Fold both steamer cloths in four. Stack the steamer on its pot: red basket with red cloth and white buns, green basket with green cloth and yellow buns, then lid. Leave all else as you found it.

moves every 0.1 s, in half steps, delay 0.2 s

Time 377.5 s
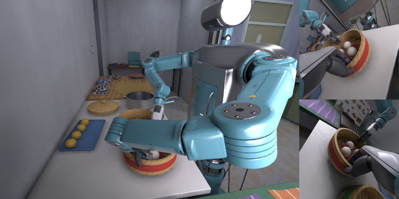C522 R514607411500600500468500405001t515539624i521555625m504556625e501537500 L496607355499600500467500405001t515460624i521444625m504443626e544537304

R498448504500498500500e495454507 L501448503500498500500
R497442507500496500500e498446510 L502442505501496498500e504468491
R494440513500494500500e503444519 L504438511501494498500
R492442518501492498500e509446526 L507442514500492500500
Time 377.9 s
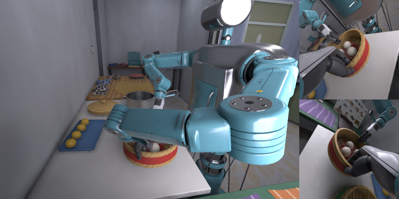C522 R514598411500600500468500405001t515539624i521555625m504556625e500530501 L496598356499600500468500405001t515460624i521444625m504443626e545533302

R489456526501490498500e514454534 L510456522500490500500m500508496
R488470534500488500500e519464541 L510470528500490500500
R484482547500486500500e527468553 L510480542500488500500
R481486559500484500500e537470562 L512484553500484500500
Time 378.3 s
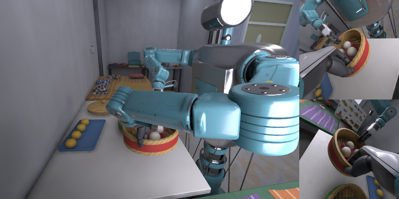C522 R512587414500600500473500404001t515539624i521555625m504556625e502519506 L497586358500600500473500404001t515460624i521444625m504444625e547527300

R478488571500482500500e546468570 L513488565501482498500
R477488579500482500500 L514488574502480501500
R474492580501482498500 L513492575502480501500
R475494578503480499500 L513492575500482500500
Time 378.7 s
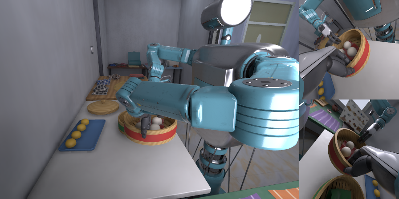C522 R509583426500600500484500401001t515539624i521555625m504556625e509513519 L499583369500600500483500401001t515460624i521444625m504444625e546525301

R477496573502482501500 L513496571500484500500e474486524
R479498567500482500500 L513498566500484500500e477484523
R481500564500484500500 L512500562502484501500e475488526
R483500560502484501500 L509500559502486501500e475490526
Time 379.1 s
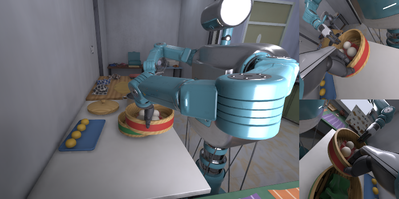C522 R504582442500600500497500400001t515539624i521555625m504556625e521512532 L502582384500600499496499400001t515460624i521444625m504444625e541523305

R483500554502486501500 L508500556500488500500e475488528
R484498552501488498500 L507498553500488500500e477488529
R486498548501490498500 L507498549500488500500e479488528
R485500544502490501500 L508498547502490501500e478488530
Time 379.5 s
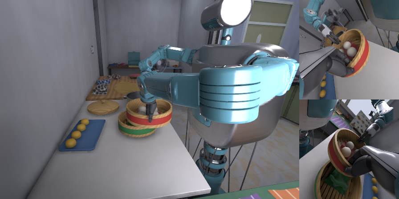C522 R500582454500600499508500400001t515539624i521555625m504556625e529516539 L504582397500600500506500400001t515460624i521444625m504444625e536521310

R487500540502490501500 L507500544500490500500
R488500538502490501500 L504500541500490500500
R488498538500492500500 L505496539502492501500
R490500533500492500500 L506498535502494501500
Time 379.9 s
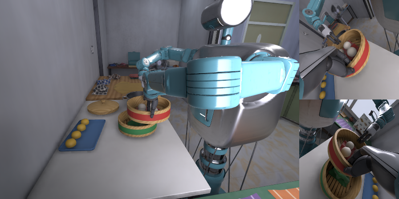C522 R497582464500600500515500401001t515539624i521555625m504556625e533517541 L506582407500600500514500401001t515460624i521444625m504444625e531519317

R493500521 L504500521500496500500
hold
R500498500 L500498500
hold
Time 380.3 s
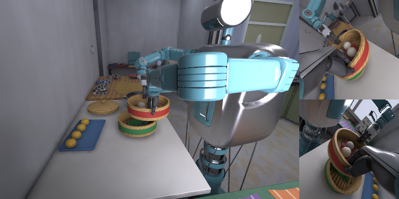C522 R495582470500600499520499402001t515540624i521556625m504556625e535518543 L507582414500600500519500402001t515460624i521444625m504444625e528518322

hold
Li500512495m500509495 B500498500
B500491500
B500481500
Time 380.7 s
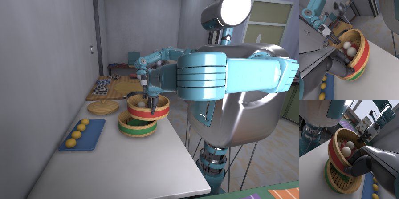C522 R495582470500600500520500402001t515539624i521556625m504556625e535518543 L507582414500600500519500402001t515460624i521444625m504444625e528518322

B500470500
B500461500
B500453500
B500446500
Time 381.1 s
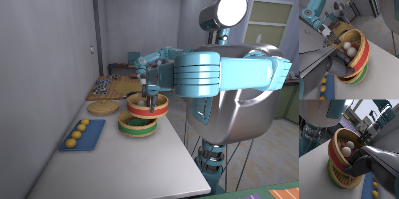C522 R493582477500600500520500402001t515540624i521556625m504556625e533518550 L505582421500600500519500402001t515460624i522445625m503444625e527518329

B500440500
B500436500
Ri499485494m501495498 B500434500
B500433500
